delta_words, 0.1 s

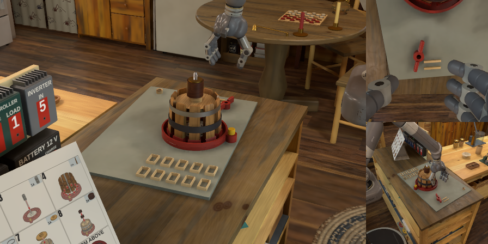R 156 594 1615, -8 99 13, -91 -13 39, 72, tips 0 -55 176, 30 39 178, 0 40 178, -30 40 178. Base. Camera 806, 0 46 89, 100 -1 0

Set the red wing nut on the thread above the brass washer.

R right 8 down 53 away 15 tipaway 1 cw 10 close 14t500511500i500495500m500495500r500495500 B500500500
